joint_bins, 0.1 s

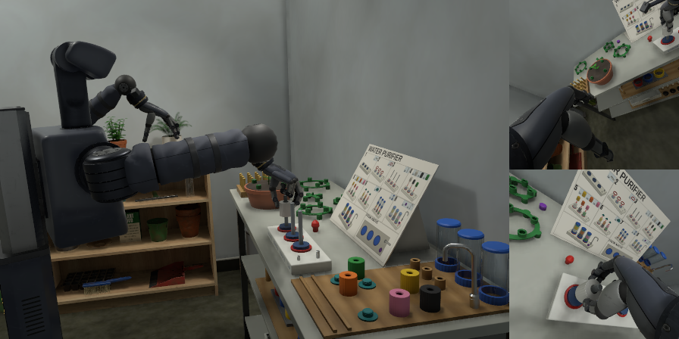R joints 98 18 -101 86 62 -91 106, 622 -88 119, 0 0 -100, 79 -61 0, 33, tips 15 22 124, 23 69 125, 6 69 125, -10 43 56, -22 42 51. L joints 90 89 -50 120 96 -90 23, 404 378 313, 0 0 -100, -98 18 0, 96, tips 15 12 123, 21 -106 124, 4 -106 125, -13 -107 122, -28 -104 102. Torso joints 598. Base. Camera -161 -1179 502, 51 83 -20, 84 -53 -5

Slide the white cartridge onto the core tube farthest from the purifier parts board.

125 128 126 127 125 131 130 47 128 128 128 128 128 128 128 128 128 128 128 128 128 128 128 128 128 128 128 128 128 128 255 128 128 128 128 128 128 128 128 128 128 128 128 128 128 128 128 128 128 128
